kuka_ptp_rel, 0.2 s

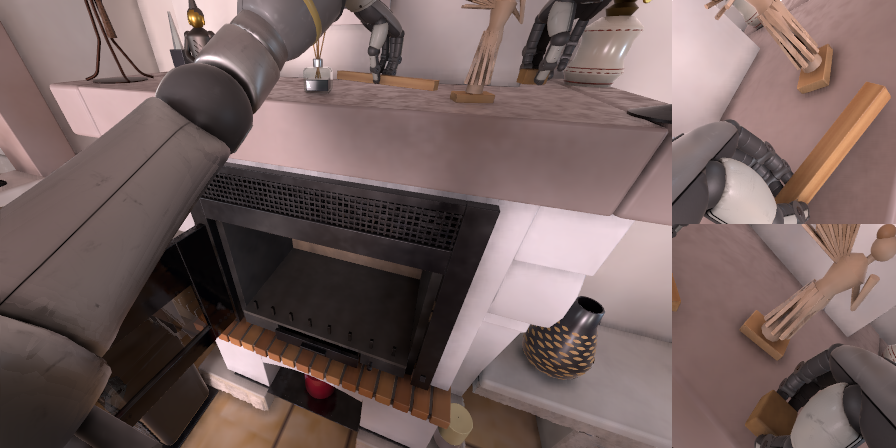R joints 110 22 -71 66 -105 91 -148, 631 -84 1484, 0 0 -100, 98 19 0, 25, tips 14 21 104, 18 58 105, 3 58 105, -11 53 102, -24 54 92. L joints 100 17 -44 47 63 -94 -11, 678 150 1469, 3 6 -100, -83 55 0, 11, tips 14 -28 104, 17 -53 105, 3 -51 105, -11 -48 102, -23 -48 92. Torso joints 399. Camera 122 31 1521, 77 29 -56, 35 -94 0

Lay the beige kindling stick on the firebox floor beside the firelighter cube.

R: PTP_REL {A1 0.01, A2 -0.05, A3 -0.01, A4 -0.04, A5 -0.01, A6 0.00, A7 0.00}
R: GRIP(10.1)
L: PTP_REL {A1 0.98, A2 -0.15, A3 0.21, A4 -0.47, A5 0.06, A6 -0.79, A7 -0.04}
L: GRIP(0.3)
